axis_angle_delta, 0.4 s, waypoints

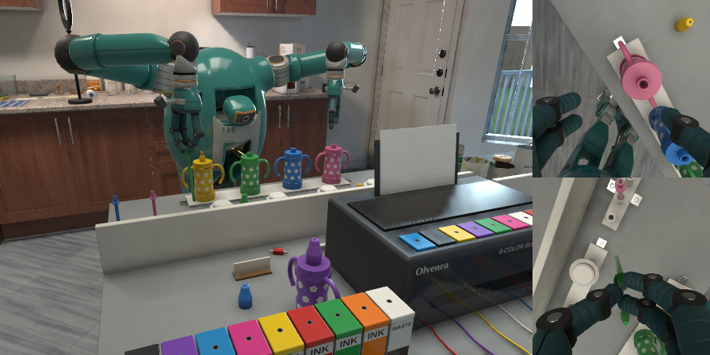R 433 -313 240, 0 -2 -100, -96 -27 1, 0, tips 0 -7 145, 12 10 147, -12 4 145. L 342 266 222, 1 0 -100, 67 -74 1, 75, tips 0 47 145, 12 -46 147, -12 -45 147. Base. Camera 1288 -659 491, -78 53 -35, 56 83 0

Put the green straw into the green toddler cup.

right position: -7.1 14.2 4.4; rotation: -0.70 0.72 -0.04 2.7; thumb: 0.0 0.7 -0.3; index: 0.0 -1.0 -0.4; middle: 0.0 -0.1 -0.1
left position: 0.0 0.0 0.0; gripper: 7.6; thumb: 0.0 0.1 0.0; index: 0.0 0.0 0.0
base: 0.0 0.0 0.0
